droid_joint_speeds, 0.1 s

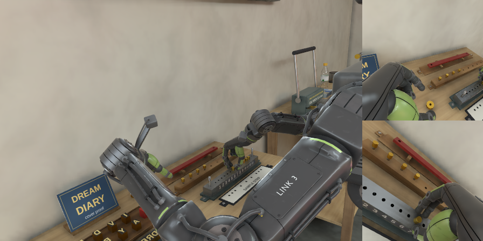R joints 46 23 -64 113 16 -94 66, 467 -43 55, 4 0 -100, 100 1 4, 20, tips 15 29 124, 24 64 126, 6 64 125, -10 41 64, -22 39 58. L joints 23 63 -11 94 107 -67 8, 469 304 183, -16 -69 -70, -97 23 0, 24, tips 15 -19 124, 15 -75 125, 6 -43 75, -10 -40 66, -21 -39 60. Torso joints 430. Base. Camera -66 756 538, 67 -68 -29, -73 -68 -8

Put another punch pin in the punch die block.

[0.24, -0.23, 0.12, -0.38, 0.15, 0.03, -0.18, 0.80, 0.000, 0.000, 0.000, 0.000, 0.000, 0.000, 0.000, 0.000, 0.000, 0.000, -0.001, 0.017, 0.000, 0.000, 0.000, 0.01, 0.00, 0.00, -0.01, 0.00, 0.00, 0.00, 0.74, 0.000, 0.000, 0.000, 0.000, 0.000, 0.000, 0.000, 0.000, 0.000, 0.000, 0.000, 0.000, 0.000, 0.000, 0.000, 0.000, 0.000, 0.000, 0.00]
